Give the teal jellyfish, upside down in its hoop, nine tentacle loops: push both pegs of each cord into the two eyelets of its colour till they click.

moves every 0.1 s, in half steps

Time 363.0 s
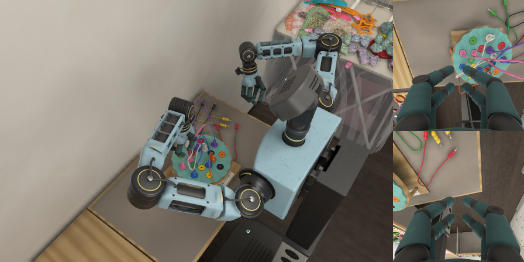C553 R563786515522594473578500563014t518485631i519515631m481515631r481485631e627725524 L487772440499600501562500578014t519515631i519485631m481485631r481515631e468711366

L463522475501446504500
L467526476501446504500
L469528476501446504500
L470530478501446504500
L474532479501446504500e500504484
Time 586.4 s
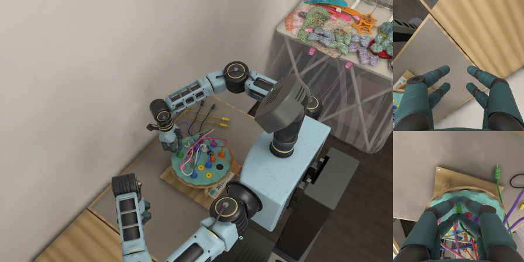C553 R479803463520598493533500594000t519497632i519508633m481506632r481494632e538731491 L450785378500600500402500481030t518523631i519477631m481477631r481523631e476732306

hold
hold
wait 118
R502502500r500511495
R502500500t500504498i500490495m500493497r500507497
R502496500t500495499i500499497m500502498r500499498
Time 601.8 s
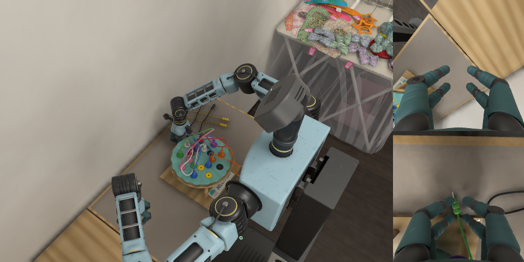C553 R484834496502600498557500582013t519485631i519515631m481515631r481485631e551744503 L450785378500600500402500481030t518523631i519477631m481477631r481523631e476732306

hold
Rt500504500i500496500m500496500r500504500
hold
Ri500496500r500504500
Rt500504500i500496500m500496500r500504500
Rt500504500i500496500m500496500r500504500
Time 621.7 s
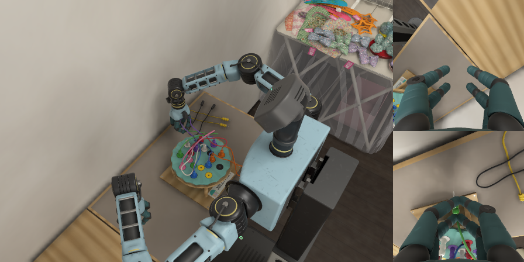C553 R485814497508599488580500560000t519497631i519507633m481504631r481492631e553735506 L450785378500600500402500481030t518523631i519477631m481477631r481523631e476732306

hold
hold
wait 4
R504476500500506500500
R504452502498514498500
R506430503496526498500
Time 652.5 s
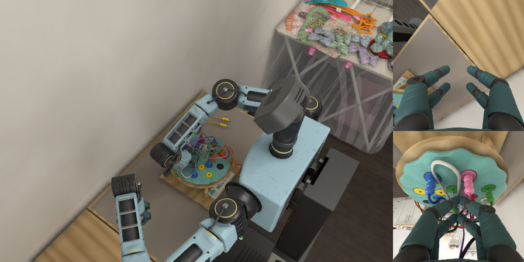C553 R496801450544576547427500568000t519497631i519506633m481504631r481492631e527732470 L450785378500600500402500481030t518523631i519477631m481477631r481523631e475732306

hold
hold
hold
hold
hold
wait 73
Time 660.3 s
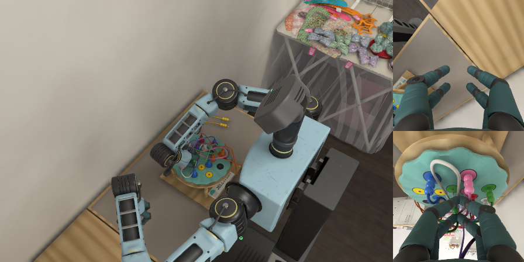C553 R496801451544576547427500568000t519497631i519506633m481504631r481492631e527732470 L450785378500600500402500481030t518523631i519477631m481477631r481523631e475732306

hold
hold
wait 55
R507506507
R511512509
R511516511
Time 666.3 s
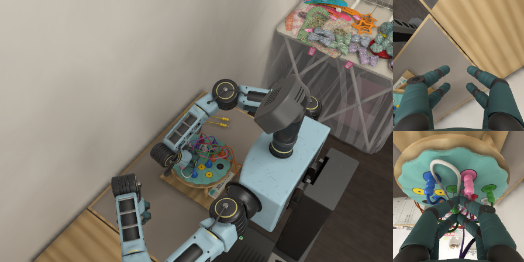C553 R496801451544576547427500568000t519497631i519506633m481503631r481492631e527732471 L450785378500600500402500481030t518523631i519477631m481477631r481523631e475732306

R511518511
R509516509
R507514505
hold
hold
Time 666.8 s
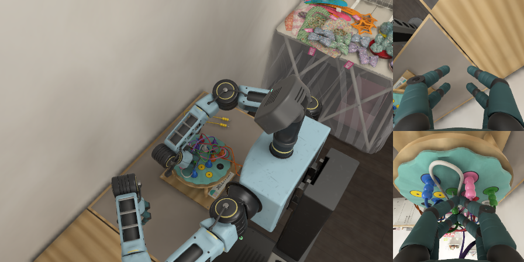C553 R497803451544576548427500568000t519497631i519506633m481503631r481492631e528733471 L450785378500600500402500481030t518523631i519477631m481477631r481523631e475732306

hold
hold
R502506500491502509500t499518489i500470481m500475484r500525485
R501504494480502516500t499515492i500474485m500479488r500521489
R499502490473500525500t500513493i500477488m500483490r500518491
R498500484469500526500t500512495i500479490m500485492r500516493
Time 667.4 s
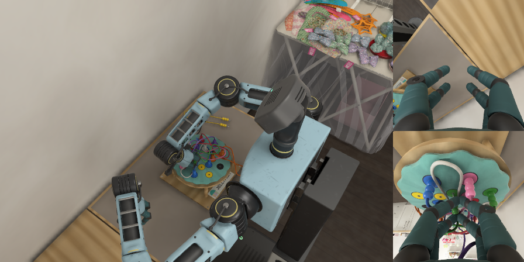C553 R497804451539582542427499568000t518497631i519507633m481504631r481492631e529731475 L450785378500600500402500482030t518523631i519477631m481477631r481523631e475732306

R496498479466500528500t500511495i500481491m500486493r500514494
R495498477466500530500t500510495i500482491m500487494r500512494
R494498481466500530500t500509495i500483491m500488494r500511495
R496498487466500532500t500509496i500483492m500489495
R500494496466502532500i500484492
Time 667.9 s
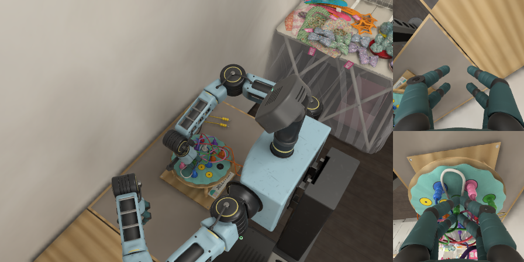C553 R495803447522594524427500568000t519497632i519507633m481504631r481491631e535729486 L450785378500600500402500481030t518523631i519477631m481477631r481523631e476732306

R504494500466502530500t500508496i500485493m500490495r500510496
R504494502475500523500r500511496e542494554
R502498500484500514500t500508496
hold
R500500498
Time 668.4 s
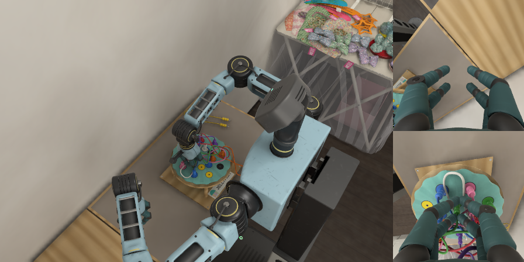C553 R495802447510599510427500568000t519496632i519507633m481505631r481491631e541728495 L450785378500600500402500481030t518523631i519477631m481477631r481523631e476732306

R500500498
hold
hold
hold
hold
hold
hold
hold
hold
hold
hold
hold
hold
Rr500510496
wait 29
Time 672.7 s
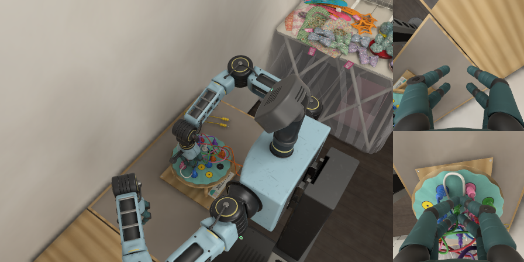C553 R495802447509599510427500568000t519496632i519507633m481505631r481491631e541728495 L450785378500600500402500481030t518523631i519477631m481477631r481523631e476732306

hold
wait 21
R504498500
R504496500
hold
R500496498498500502500
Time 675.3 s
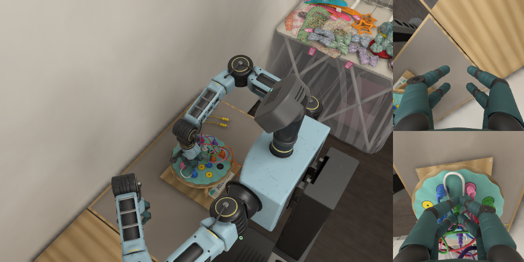C553 R496802447509599510427500568000t519496632i519507633m481505631r481491631e541728496 L450785378500600500402500481030t518523631i519477631m481477631r481523631e476732306

hold
hold
R502498498
hold
hold
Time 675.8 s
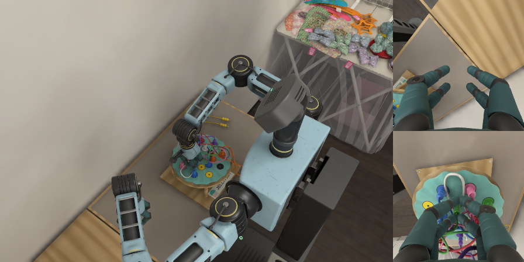C553 R495801447509599509427500568000t519496632i519507633m481505631r481491631e541728496 L450785378500600500402500481030t518523631i519477631m481477631r481523631e476732306

hold
hold
hold
hold
hold
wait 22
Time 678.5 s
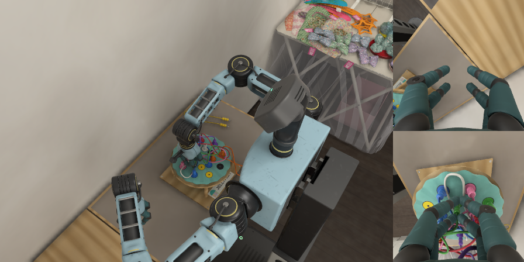C553 R495801447509599509427500568000t519496632i519507633m481505631r481491631e541728496 L450785378500600500402500481030t518523631i519477631m481477631r481523631e476732306

hold
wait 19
R499498496500500502500t500511495i500481491m500485493r500515494
R497498492500498502500t500521488i500467478m500471481r500529483
R497504490t500530478i500455461m500459465r500542467
R497514492t500529479i500455462m500460466r500541468
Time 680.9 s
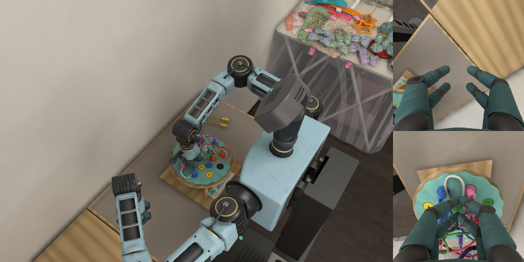C553 R495801446508599509427500568000t519498631i519507633m481504631r481492631e541728495 L450785378500600500402500481030t518523631i519477631m481477631r481523631e476732306

R497526494t500525483i500459468m500464472r500536474
R497538496t500521487i500463474m500469478r500531479
R499542496498500502500t500517490i500468480m500474483r500526485
R499540496t500514493i500474485m500479488r500520489
R500526498t500510496i500480490m500485493r500514494
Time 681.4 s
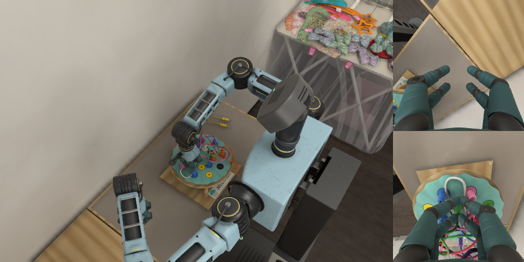C553 R495802445509599510427499568000t519498631i519507633m481505631r481492630e540728493 L450784378500600500402500482030t518523631i519477631m481477631r481523631e475732306

R500512500t500506497i500485493m500490496r500509497
R502508500m500490497
hold
hold
hold
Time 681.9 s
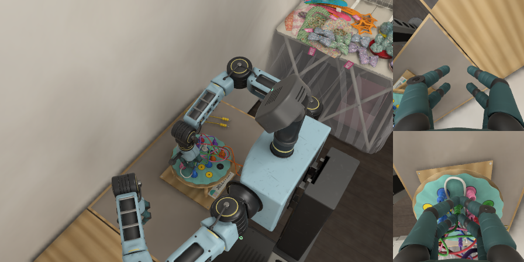C553 R494802445509599510427500568000t519496631i519507633m481505631r481491630e540728494 L450785378500600500402500481030t518523631i519477631m481477631r481523631e475732306

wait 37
Rt500508497m500488496
Rt500509496i500483492m500487495r500511496
Rt500508497i500485493m500489496r500509497
hold
hold
Rt500509496i500484493m500489495r500511496
Ri500483492m500487494r500512495
Rt500510495i500482491m500486493r500513495
Rt500508496i500485493m500490495r500510496
Rm500490496r500510497
R502510498498500504500
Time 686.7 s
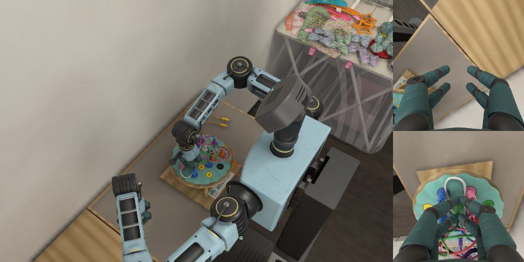C553 R494802445508599509427500568000t519497632i519507634m481506631r481492631e540728494 L450785378500600500402500481030t518523631i519477631m481477631r481523631e476732306

R504506502493500505500
R504514502493500507500r500509497
R504526502
R504536500
R502540500
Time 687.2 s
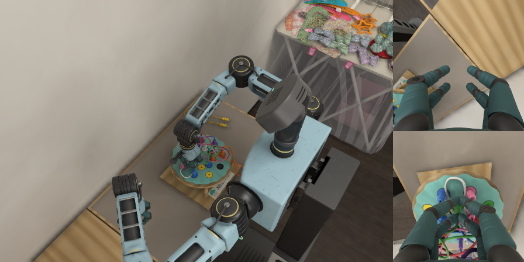C553 R495802445506600507427499568000t519497631i519507634m481506631r481492631e542729496 L450784378500600500402500481030t518523631i519477631m481477631r481523631e476732306

R502540500496500501500
Rm500489496
R502528500
R502512502
R502506502
